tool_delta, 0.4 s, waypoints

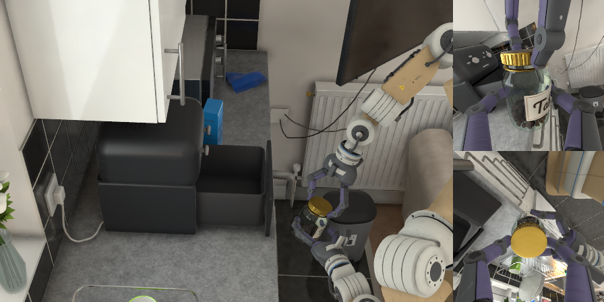R 265 1023 994, -31 94 -15, 62 8 -78, 53, tips 0 -34 146, 0 35 146. L 247 1083 987, -28 9 96, 91 34 23, 61, tips 0 38 146, 0 -40 146. Camera 1256, 2 65 76, 100 -2 0

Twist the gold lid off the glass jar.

R500500497500500401485t500530490i500458483 L500500500500500500485t500470492i500544485
